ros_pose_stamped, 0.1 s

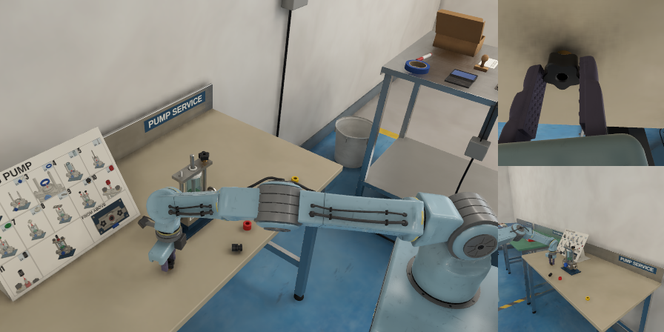R 730 149 806, -1 0 -100, 9 -100 -1, 31. Base. Camera 220 840 1752, 32 -74 -59, -90 -42 5
pose: {position: {x: 0.7299, y: 0.1486, z: 0.8065}, orientation: {x: -0.999, y: -0.047, z: 0.005, w: 0.002}}
gripper: {position: 0.0307}
base: {forward: 0.0000, left: 0.0000, turn_left: 0.000}

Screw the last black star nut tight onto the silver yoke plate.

pose: {position: {x: 0.7308, y: 0.1435, z: 0.8253}, orientation: {x: -0.999, y: -0.045, z: 0.005, w: 0.002}}
gripper: {position: 0.0202}
